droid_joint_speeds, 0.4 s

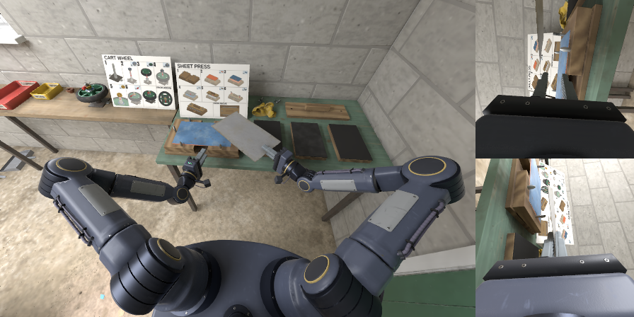R joints 38 60 32 113 -69 -46 76, 549 -69 141, 68 74 -1, 1 1 100, 3. L joints 53 65 33 125 -40 -65 45, 530 203 97, 97 -24 -6, -6 1 -100, 26. Torso joints 514. Base. Camera 47 7 720, 60 5 -80, 8 -100 0

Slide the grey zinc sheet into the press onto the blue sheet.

[0.00, -0.02, -0.04, -0.11, -0.51, 0.03, 0.44, 1.00, 0.01, -0.16, 0.05, 0.18, -0.49, 0.29, 0.23, 0.76, 0.000, 0.000, 0.000, 0.000]
